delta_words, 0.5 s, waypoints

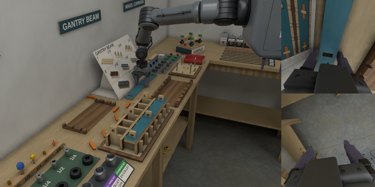R 830 621 1527, 0 100 0, 85 0 -52, 94. L 2 688 1457, 0 100 0, 91 0 -42, 60. Base. Camera 1551, 0 46 89, 100 1 0

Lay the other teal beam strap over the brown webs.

R right 0 L right 1 away 1 tipaway 0 close 20 B500500500
